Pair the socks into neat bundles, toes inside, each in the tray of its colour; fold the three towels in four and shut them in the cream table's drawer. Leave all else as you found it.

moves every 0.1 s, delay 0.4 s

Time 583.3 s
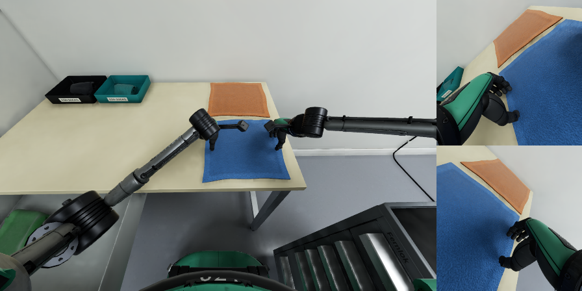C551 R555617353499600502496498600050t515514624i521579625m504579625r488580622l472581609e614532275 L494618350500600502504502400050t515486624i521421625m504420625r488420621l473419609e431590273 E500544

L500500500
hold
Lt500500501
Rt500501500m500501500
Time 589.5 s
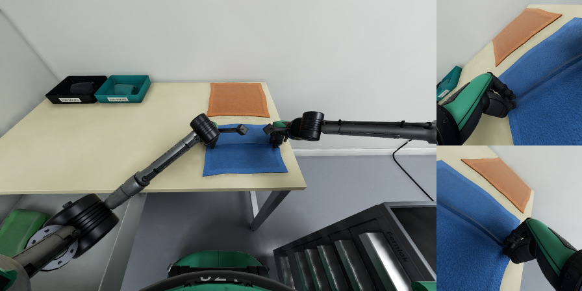C551 R555620353499600503495497600001t514535624i522552626m503550625r488547622l472549609e614534276 L495621350500600502504502400002t515465625i522448626m505449626r488453622l472451610e431591272 E500544

hold
Li496527486
hold
hold
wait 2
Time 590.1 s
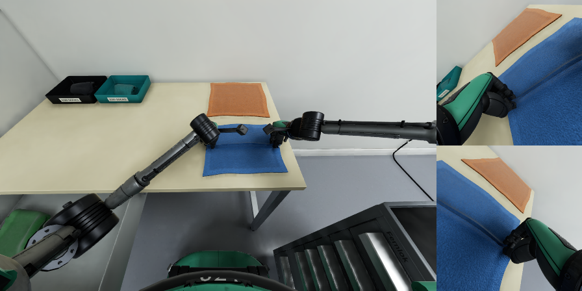C551 R555620353499600503495497600001t514535624i522552626m503550625r488547622l472549609e614534276 L495621350500600502504502400001t515465625i522448626m503450627r488453622l472451610e431591272 E500544

hold
R501501500 L499501500
R501496500 L499496500
R501490500 L499490500
R500483499 L499482499
R500476498 L499476498e498493507
R499474497 L498474497
R498473497 L497473497
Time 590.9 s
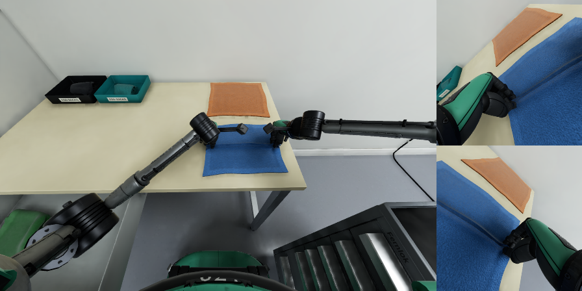C551 R555619352499600502495498600001t514535624i522552626m503550625r488547622l472549609e614533275 L494620350500600502504502400001t516465625i522448626m503450627r488453622l472451610e431591272 E500544

R497474496e503488495 L496473496
R496473494 L495473494
R495474492 L494474493
R494473491 L494474492
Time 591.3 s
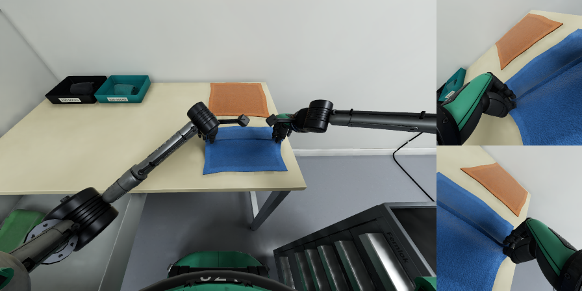C551 R555610352499600502496498600001t514535624i522552626m503550625r488547622l472549609e616531273 L494611349500600502504502400001t516465625i522448626m503450627r488453622l472451610e430589275 E500544

R493475491 L493475492
R493476490500501500500 L492476492500500500500
R492477490 L491477492501501500500e493493503
R490477489500502500500 L490478490e491493501
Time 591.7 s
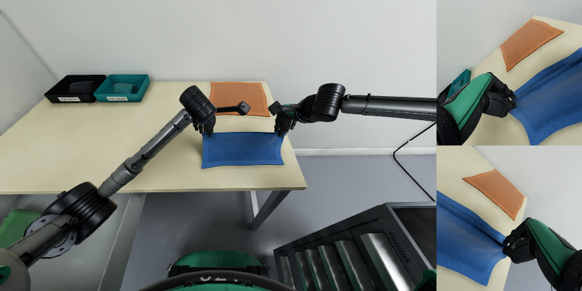C551 R553598349500600502496498600001t514535624i522552626m503550625r488547622l472549609e617526270 L492599347500600502504502400001t516465625i522448626m503450627r488453622l472451610e430587276 E500544

R489478487501502500500 L489478489501501500500
R488480486 L488480488501502500500
R488480485501501500500 L486481488
R488482486501501500500 L487483489501501500500
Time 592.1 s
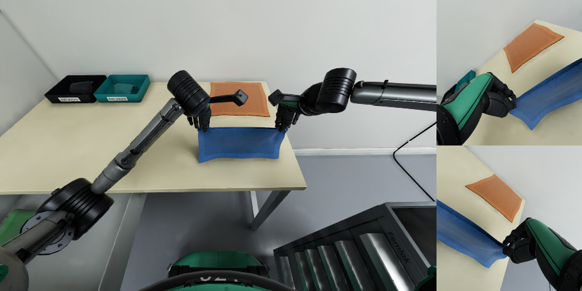C551 R550589345500600503497497600001t514535624i522552626m503550625r488547622l472549609e618524268 L489590343500600503503503400001t516465625i522448626m503450627r488453622l472451610e428585278 E500544

R489485487 L488485490501501500500
R491489490500501500500 L490489492
R494492493 L493492494500501500500
R497496496 L497496497
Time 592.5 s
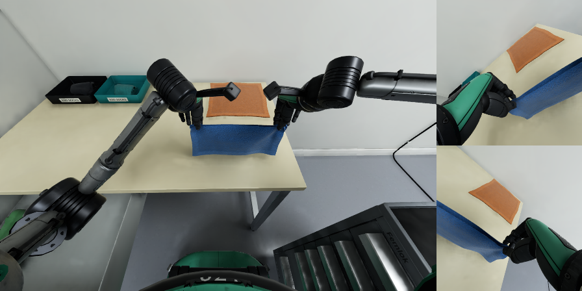C551 R546581340500600504499496600001t514535624i522552626m503550625r488547622l472549609e618521267 L484583339500600504501504400001t516465625i522447626m503450627r488453622l472451610e425584278 E500544

hold
hold
hold
hold
